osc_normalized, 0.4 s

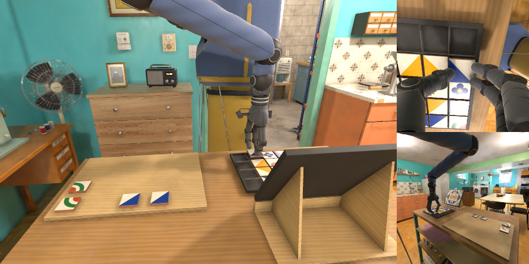R 450 96 909, 1 0 -100, -97 -25 -1, 28, tips 0 -26 176, 15 24 178, -15 24 178. Camera 1231 0 1296, -91 -15 -39, -16 99 -2

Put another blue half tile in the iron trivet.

[0.000, 0.000, -0.032, 0.000, 0.000, -0.001, 0.82, 0.000, 0.000, 0.000, 0.000, 0.000, 0.000, 0.000, 0.000, 0.000]
